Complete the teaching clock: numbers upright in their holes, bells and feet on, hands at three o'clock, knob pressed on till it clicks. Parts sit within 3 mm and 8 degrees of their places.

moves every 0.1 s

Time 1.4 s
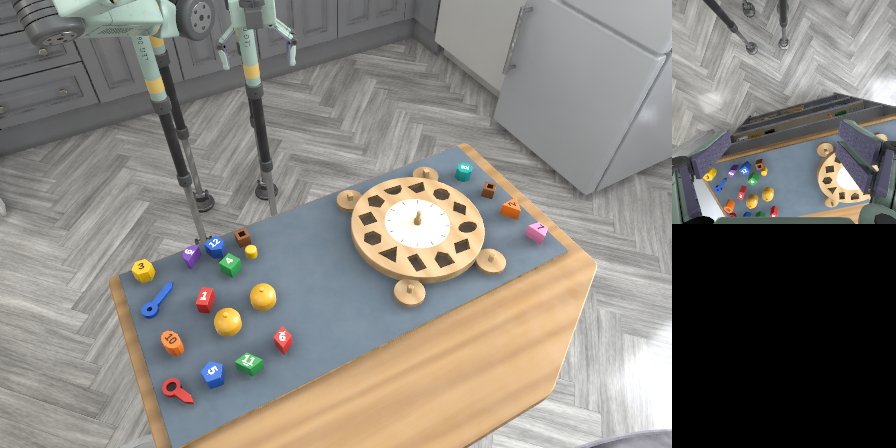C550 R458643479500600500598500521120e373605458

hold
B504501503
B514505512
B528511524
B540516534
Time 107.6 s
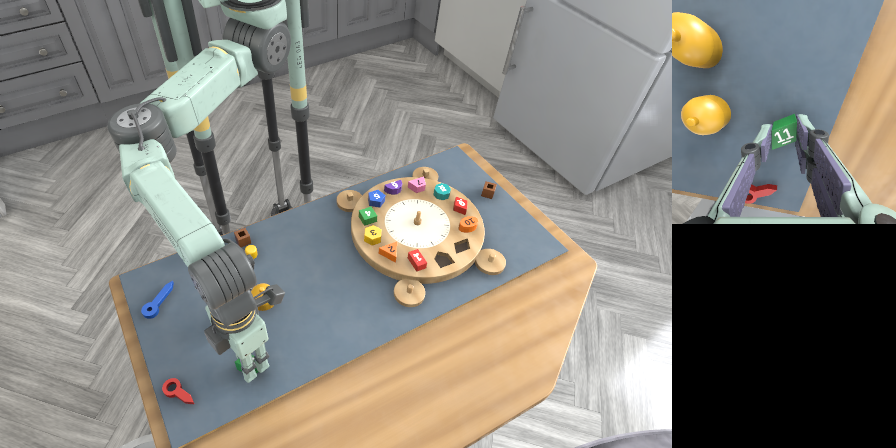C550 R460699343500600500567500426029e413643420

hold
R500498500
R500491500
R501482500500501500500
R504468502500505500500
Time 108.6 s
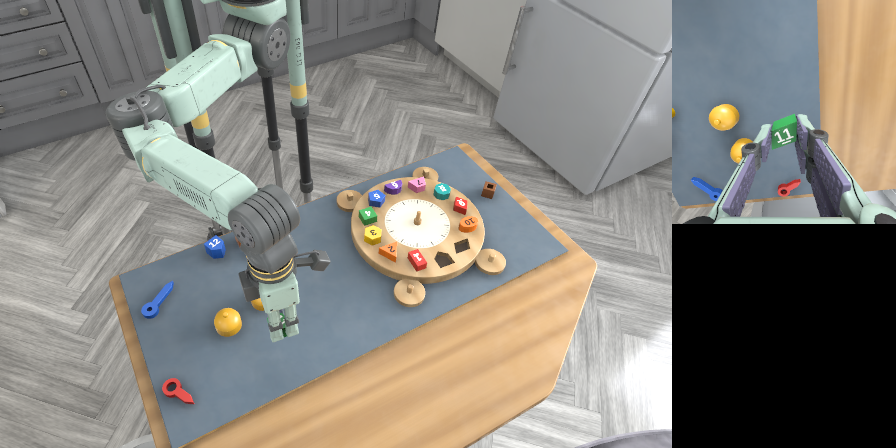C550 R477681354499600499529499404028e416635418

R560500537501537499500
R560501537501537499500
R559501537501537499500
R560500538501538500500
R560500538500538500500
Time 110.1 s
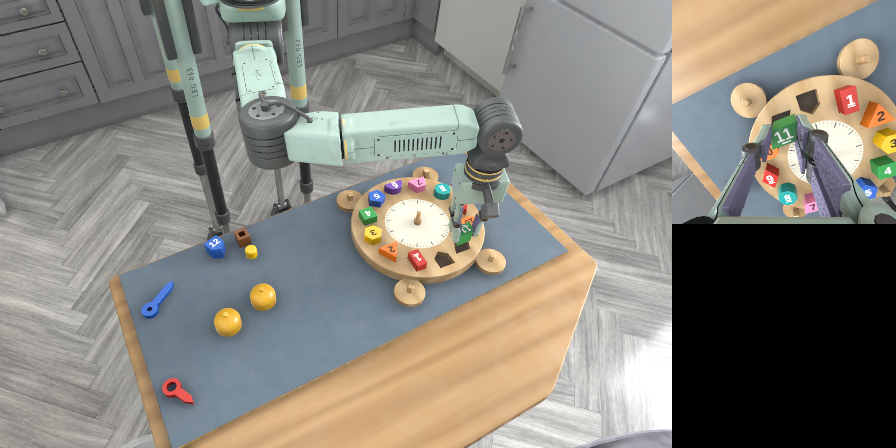C550 R561687405499600500400499496028e471634411

R502514501
R500508501500501500500
R499504500
hold
hold
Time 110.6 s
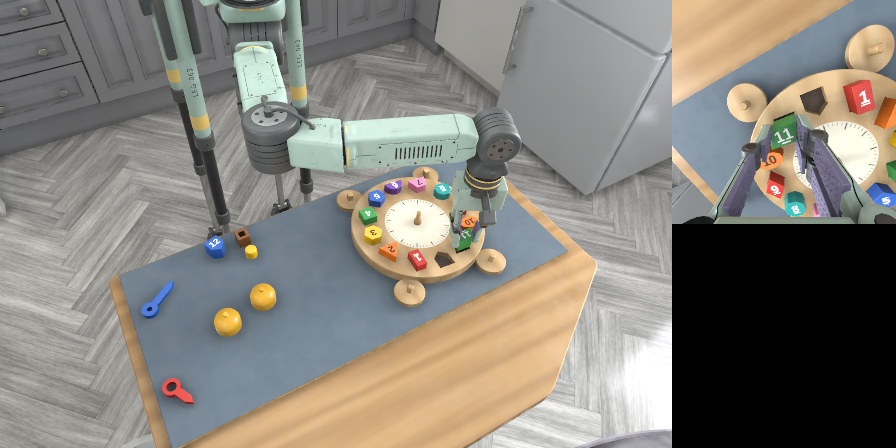C550 R561691406500600500400500499028e471635411

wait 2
R500501499
R500502499
R500503499
R500504500
R500505500
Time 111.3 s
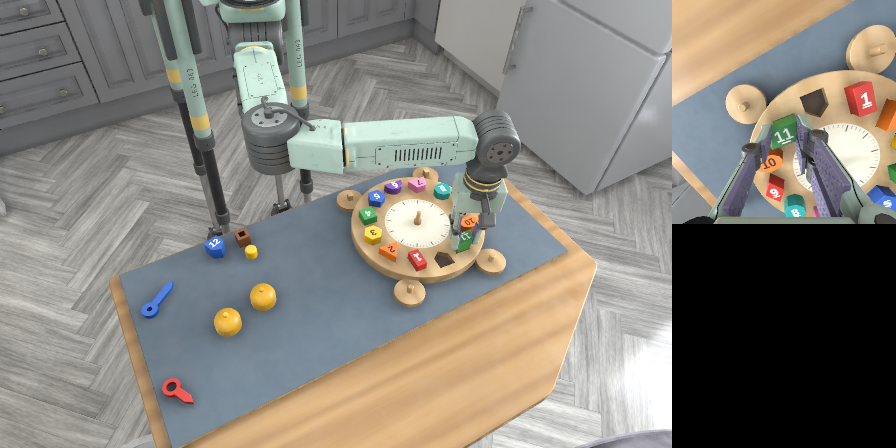C550 R561693405500600500400500499028e471636411

R500506500
R500506500
R500505500
R500504500
R500503500
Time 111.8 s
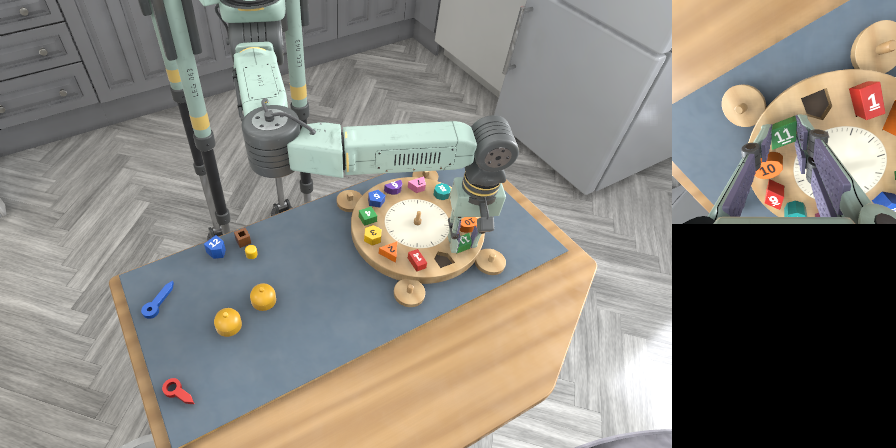C550 R561695405500600500400500499028e471637411

hold
hold
R500500500500500500522
hold
hold
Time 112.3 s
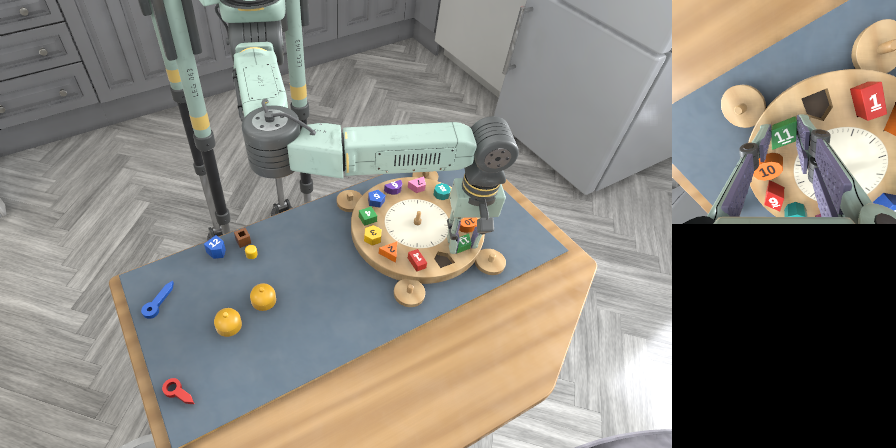C550 R561696405500600500400500499035e471637411

hold
hold
hold
hold
R500496500
R500488500
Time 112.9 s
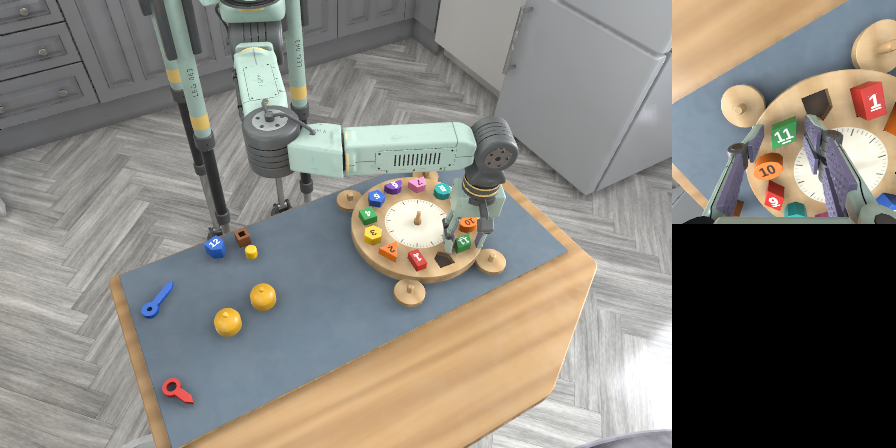C550 R561695405500600500400500499051e471637411

R491480500500502500500
R477476500500505500500
R459479500500508500500
R444487500500510500500
R435495500500511500500
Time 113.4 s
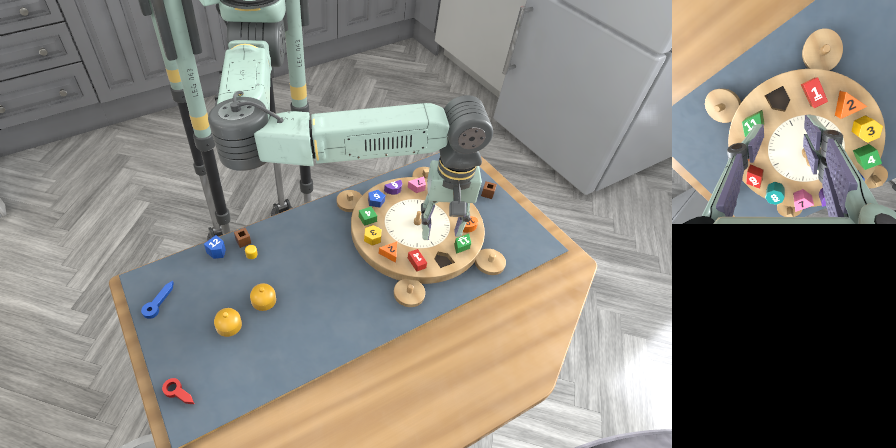C550 R546685405500600499400500509051e455632410

R433499500501511501500e435503505
R433500501501511501500
R432500500501512501500
R431500500501512501500
R431500500501512501500
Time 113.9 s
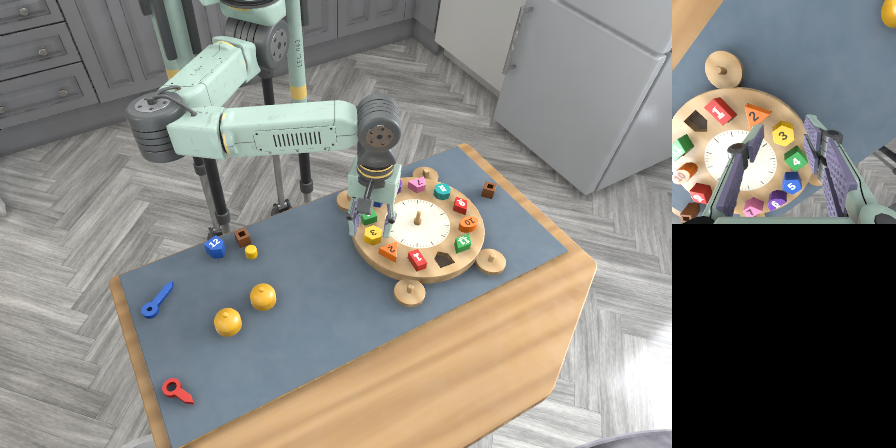C550 R511685406500600499405500530051e421633416

R432501501501511500500e438506532
R432501500501511500500e440507537
R434500500501511501500e447506539
R433500500500511501500
R433500500500511501500
